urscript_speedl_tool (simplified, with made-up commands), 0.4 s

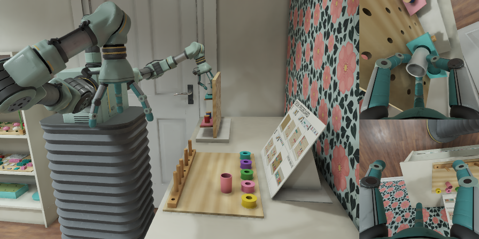R -165 179 722, 0 100 0, 72 0 69, 142, tips 0 -82 147, 71 41 147, -71 41 147. L 174 264 1706, 32 94 -7, -93 33 18, 36, tips 0 25 146, 23 -14 145, -23 -13 146. Base. Camera 530, -1 26 96, 100 5 0

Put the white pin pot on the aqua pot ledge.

right: speedl(in_tool([0.000, 0.000, 0.000, 0.00, 0.00, 0.00]), a=5)
right: rq_move(0)
right: set_thumb([0.000, 0.000, 0.000])
right: set_index([0.000, 0.000, 0.000])
right: set_middle([0.000, 0.000, 0.000])
left: speedl(in_tool([0.001, 0.007, 0.026, 0.00, 0.00, 0.00]), a=5)
left: rq_move(216)
left: set_thumb([0.000, 0.000, 0.000])
left: set_index([0.000, 0.000, 0.000])
left: set_middle([0.000, 0.000, 0.000])
set_base([0.000, 0.000, 0.000])
